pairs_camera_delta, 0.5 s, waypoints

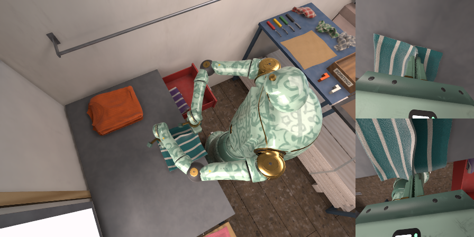R 105 84 1177, 5 47 88, -44 -78 44, 3. L -96 171 1142, -2 52 86, -45 -77 45, 3. Base. Camera 1996, 1 -37 -93

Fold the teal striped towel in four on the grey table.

R: position x=-20 y=-29 z=+47 rotation rx=+4.1 ry=-2.0 rz=+0.8 grip=-1 | L: position x=-20 y=-29 z=+47 rotation rx=+4.1 ry=-4.0 rz=+2.3 grip=-1 | base forward=+0 left=+0 turn_left=+0.0
